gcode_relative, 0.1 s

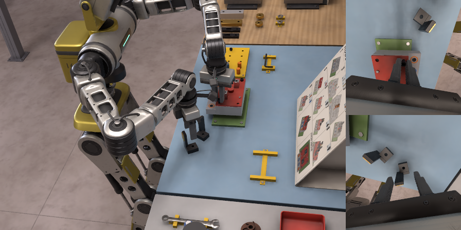R 355 -195 970, 0 0 -100, 51 -86 0, 50. L 427 -30 978, 0 0 -100, -98 20 0, 12. Base. Camera 670 -1291 2017, -24 72 -65, 97 22 -12

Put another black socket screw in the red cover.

T2 G91 G1 X0.1 Y0.0 Z-2.3 A0.0 B0.0 C0.0 S0.0
